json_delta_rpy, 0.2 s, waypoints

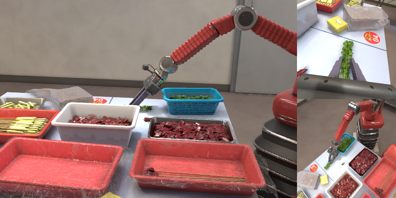R 676 -561 17, 54 -35 -76, -55 -84 0, 34. Camera 1655 701 613, -62 -72 -33, -76 65 2

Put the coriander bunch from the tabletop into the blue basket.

{"arm": {"position": {"x": -0.2, "y": 0.7, "z": 49.9}, "rotation": {"roll": 0.0, "pitch": -0.1, "yaw": -0.1}, "grip": 0.26}}
